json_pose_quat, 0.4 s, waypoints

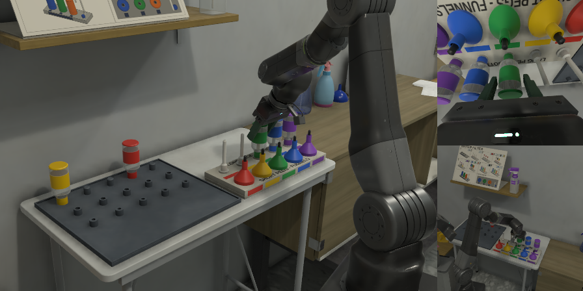R 539 -297 106, 49 -10 -87, 20 98 0, 57. Base. Camera -124 902 641, 51 -76 -39, -82 -57 2
{"arm": {"position": [0.539, -0.297, 0.106], "rotation": [0.257, 0.097, 0.961, -0.024], "gripper": 0.057}, "base": [0.000, 0.000, 0.000]}

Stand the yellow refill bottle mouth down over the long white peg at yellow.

{"arm": {"position": [0.530, -0.274, 0.209]}}
